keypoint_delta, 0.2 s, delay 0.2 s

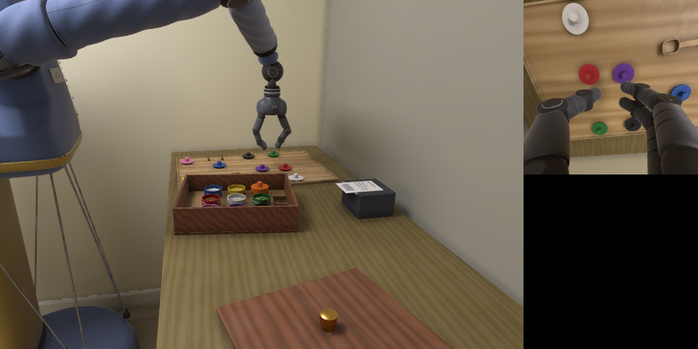R 37 368 1366, -1 100 -1, -100 -1 -5, 31, tips 0 -27 176, 15 26 178, -15 26 178. Base. Camera 475, 0 34 94, 100 -1 0

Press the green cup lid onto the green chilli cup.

R509507601498499501507499501t500500500i500500500m500500500 B500500500
